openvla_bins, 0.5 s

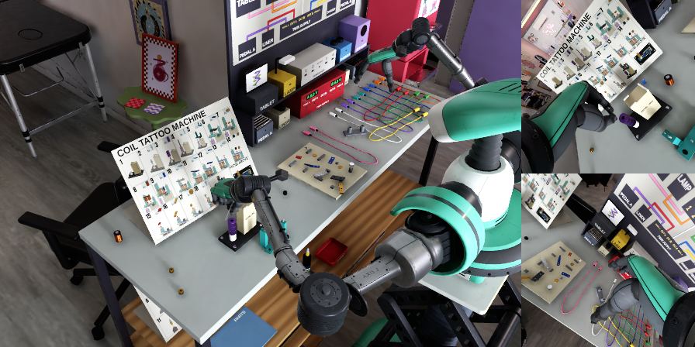R 364 -286 1500, 0 77 64, -85 -34 41, 96, tips 15 -12 123, 21 106 124, 4 106 125, -13 107 122, -28 104 102. L -83 96 1298, -12 71 70, 55 63 -55, 0, tips 16 -37 125, 17 -55 126, 6 -45 63, -10 -43 56, -22 -42 51. Base. Camera 1950, 0 -76 -65

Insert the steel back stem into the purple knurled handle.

128 128 128 128 128 128 255 128 128 128 128 128 128 128 128 128 128 128 128 128 128 128 128 127 127 130 131 124 0 128 128 128 128 128 128 128 128 128 128 128 128 128 128 128 128 128 128
